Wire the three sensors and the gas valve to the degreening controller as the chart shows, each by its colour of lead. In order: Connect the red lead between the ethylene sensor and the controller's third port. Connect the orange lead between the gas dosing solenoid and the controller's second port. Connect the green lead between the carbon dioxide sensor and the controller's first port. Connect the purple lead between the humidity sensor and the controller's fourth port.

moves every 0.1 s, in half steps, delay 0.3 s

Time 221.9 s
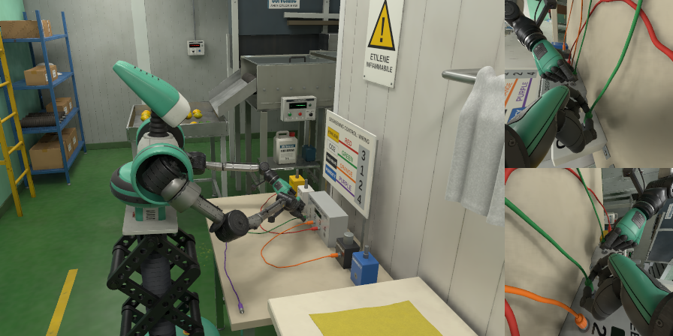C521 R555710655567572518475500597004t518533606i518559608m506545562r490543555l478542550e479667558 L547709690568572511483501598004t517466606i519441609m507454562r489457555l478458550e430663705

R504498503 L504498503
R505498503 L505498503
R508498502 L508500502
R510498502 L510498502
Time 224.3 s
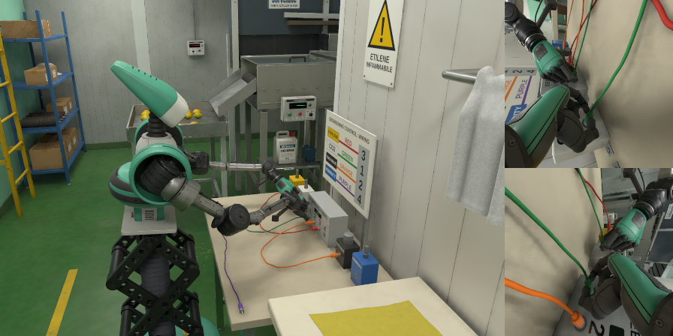C521 R559709656567572518474500597003t521533607i519558607m506545562r490543556l478542551e481664562 L550709691568573511483501599004t520467606i519442607m507454562r489457556l477458551e436662702

R509502498t500507497i501494498 L505502503t500493497i501506497
R507504497t500499500i499500500 L505502503t500501500i501500500
Ri499501500 L505502503t500502500i500499500
Rt500497500i500502500 Lt500503500i500498500
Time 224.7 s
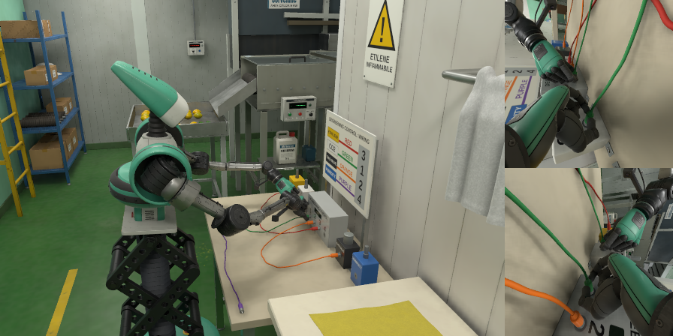C521 R559709656568571518474500597003t521533607i519558607m506545562r490543556l478542551e481664561 L550709691568572511483501599004t520467607i519442607m507454562r489457556l477458551e435663703

R504502499t500497500i500502500 Lt500503500i499497500
R498498498502500500500t499494500i499506500m500499502r500499501l500499501 L498496500t499506501i499494500m500501502r500501501l500501501
R488482491506500501500t498494501i499509500m500498506r500500503l500500503 L488482498505500505500t498505500i498491500m500502506r500500503l500501503
R475466481512502502500t497496500m500498507r500499504l500499504 L475466495510498510500i499494500m500502507r500501505l501501504
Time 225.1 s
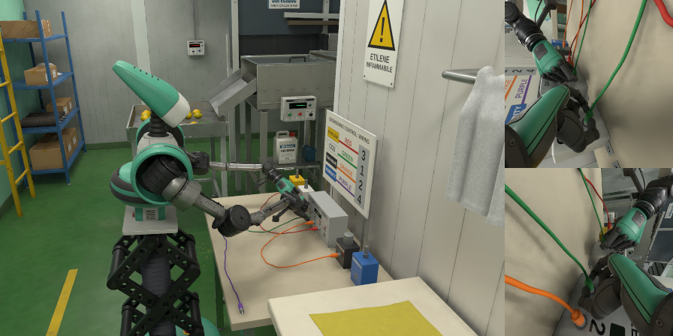C521 R560710656568572518475500597006t521531607i518560607m506545562r490543556l478542551e481664561 L551709691568572511482501598007t520469606i519440607m507454562r489457556l477458551e435663703

R456456454512508502500t497498500i500503501m500499507r500499503l501498506 L451454490512492513500t498501499m500502508r501503505l501502506
R437454430510518502500t498500499m500500506r500497504 L428452483508482510500m500500506r500502506l501501503
R425462411506534501500r500498504l500499502e422564412 L414460480507464507500t499500500m500500505r500500503
R423470400504550501500m500500503l500500502 L410470479503452505500r500499503l501500502
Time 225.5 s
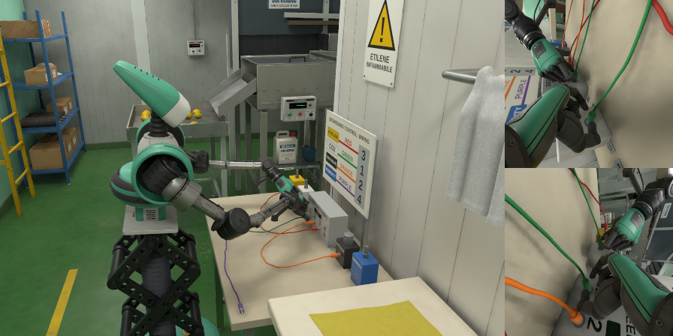C521 R557705653567571521476495597015t519525607i517569607m506543568r490542559l478541554e479668552 L548705691565575515481496598015t519474606i517432607m507457568r490458560l478459554e431660708

R429478391502556500500r500500502 L413480478500448502500r500500502
R432482386500554498500r500500502 L415484478500450500500l500500502
R435490380498550500500r500500502 L419490479500452500500r500501501l500501501
R437496379498546500500l501499501 L421494479500456498500
